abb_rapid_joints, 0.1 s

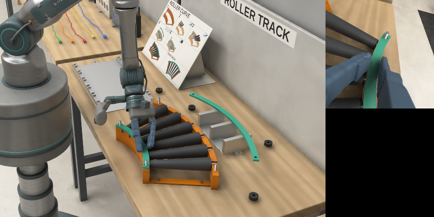R joints 50 47 129 -110 45 -6, 201 -461 925, -33 -64 -69, -90 44 1, 18. Torso joints 295. Base. Camera -552 -1433 1838, 56 64 -52, 77 -64 3
MoveAbsJ [50.3,46.8,129.1,-109.9,44.6,-6.0], vmax, fine, tool0;
g_MoveTo 18.3;
Set_torso [294.8];
Set_base [0.0,0.0,0.0];

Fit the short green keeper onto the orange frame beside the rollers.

MoveAbsJ [50.4,46.8,129.2,-110.1,44.7,-5.8], vmax, fine, tool0;
g_MoveTo 29.4;
